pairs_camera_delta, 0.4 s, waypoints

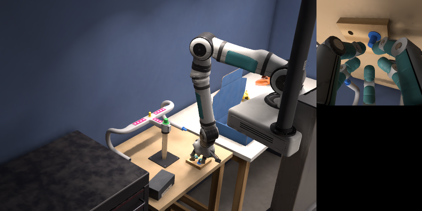R 215 253 2022, -6 51 86, -96 -26 8, 28, tips 0 -22 146, 20 -7 146, 13 17 146, -13 18 147, -21 -7 146. Base. Camera 1251, 4 -88 -47

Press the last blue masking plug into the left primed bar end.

position x=-2 y=+25 z=+28 rotation rx=-0.1 ry=-0.2 rz=+0.4 grip=+1 thumb thumb_x=+0 thumb_y=+0 thumb_z=+0 index index_x=+1 index_y=+0 index_z=+0 middle middle_x=+1 middle_y=+0 middle_z=-1 ring ring_x=+0 ring_y=+0 ring_z=+0 little little_x=+0 little_y=+0 little_z=+0
